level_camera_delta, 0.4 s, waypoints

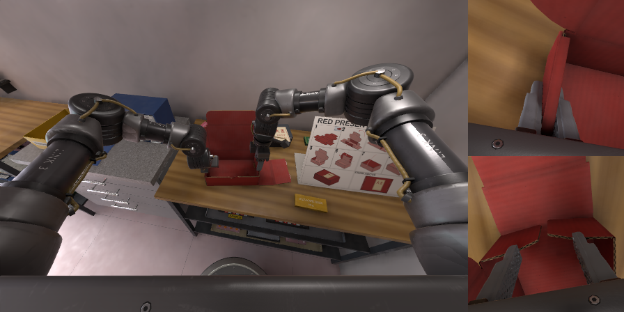R 107 545 427, -1 100 1, 2 1 -100, 60. L -121 595 452, -1 85 52, 100 0 1, 10. Base. Head 0 50. Camera 627, 0 76 65, 100 0 0

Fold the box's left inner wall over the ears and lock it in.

R500506501499500500501 L500506502505500500508 B500500500
